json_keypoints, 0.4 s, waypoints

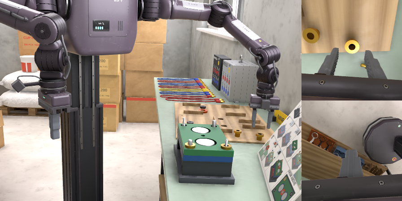R 369 -299 167, 0 0 -100, -100 0 0, 0. L 462 524 75, 0 0 -100, 73 68 0, 48. Base. Camera 1186 -591 491, -77 58 -26, 60 80 3
{"right": {"points": [369.1, -298.8, 287.4, 379.5, -298.7, 167.4, 359.5, -298.8, 167.4]}, "left": {"points": [462.0, 524.7, 195.4, 486.8, 547.5, 75.4, 437.2, 501.2, 75.5]}, "base": [0.0, 0.0, 0.000]}

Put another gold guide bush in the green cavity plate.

{"right": {"points": [369.2, -299.4, 287.2, 379.7, -299.1, 167.2, 359.3, -299.2, 167.2]}, "left": {"points": [460.3, 528.4, 192.9, 485.1, 551.7, 72.9, 435.5, 505.3, 72.8]}, "base": [-0.1, 0.1, 0.000]}
